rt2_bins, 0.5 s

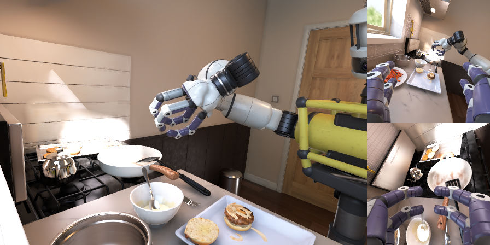R 774 -345 227, 62 -47 -63, -79 -40 -47, 29, tips 29 -28 211, 29 27 211, -29 27 211, -29 -27 211. L 600 310 247, 37 -92 -7, -88 -38 28, 202, tips 29 117 235, 29 -117 234, -29 -117 234, -29 117 234. Camera 1062 310 381, -50 -85 -19, -87 49 7

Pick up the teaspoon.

0 148 155 112 147 146 94 217 128 128 128 128 128 128 128 128 128 128 128 128 128 128 128 128 128 128 0 128 128 128 128 128 128 128 128 128 128 128 128
